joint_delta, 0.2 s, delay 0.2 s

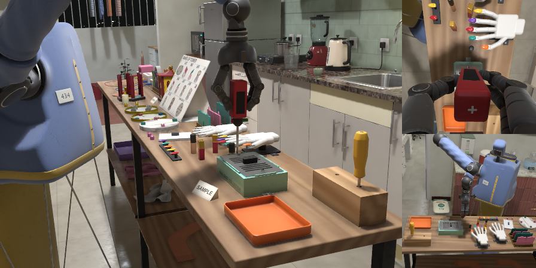R joints 131 21 -115 106 -69 34 142, 699 -21 1057, -1 2 -100, 85 52 0, 35, tips 0 -28 175, 15 29 178, -15 29 178. Torso joints 552. Base. Camera 950 -1260 1300, -27 93 -25, 96 27 -4

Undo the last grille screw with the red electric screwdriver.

R496501498503503495502485t500528489i500475492m500476492 B500500500
